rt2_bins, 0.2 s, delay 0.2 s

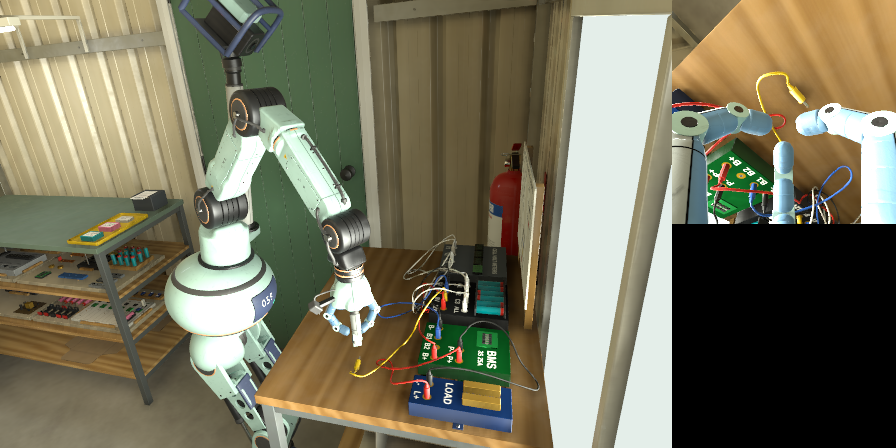R 444 -264 108, -1 1 -100, -41 91 1, 23, tips 0 -20 133, 17 10 133, -17 10 132. Base. Camera 714 -1019 711, -33 86 -39, 94 32 -9

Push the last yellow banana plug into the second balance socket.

0 128 127 110 128 128 130 214 128 128 128 128 128 128 128 128 128 128 128 128
